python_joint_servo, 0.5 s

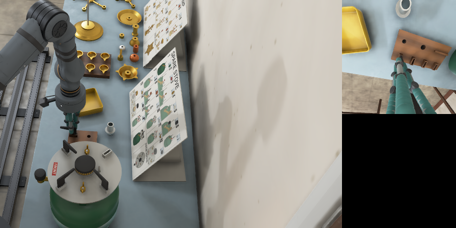R joints -1 -48 55 116 -4 10 -12, 430 248 62, 0 0 -100, 86 -50 0, 10. Torso joints 830. Camera 568 -783 1391, 13 64 -76, 99 -3 15
arm.servo_j([-0.020, -0.837, 0.963, 2.031, -0.069, 0.171, -0.203])
arm.gripper.move(0.010)
torso.move(0.830)

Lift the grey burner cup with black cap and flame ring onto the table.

arm.servo_j([-0.024, -0.828, 0.968, 2.027, -0.049, 0.174, -0.230])
arm.gripper.move(0.064)
